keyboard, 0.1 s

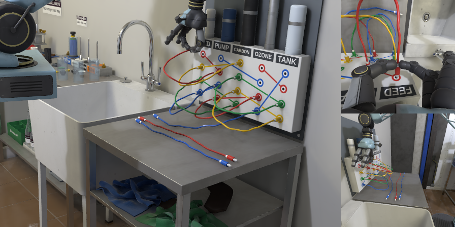R 95 304 1852, -6 99 13, -63 -14 76, 2, tips 0 -14 159, 30 117 163, 0 11 160, -30 114 165. Base. Camera 1436, 1 30 95, 100 -5 0

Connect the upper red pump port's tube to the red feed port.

> d5 f8 w4 x2
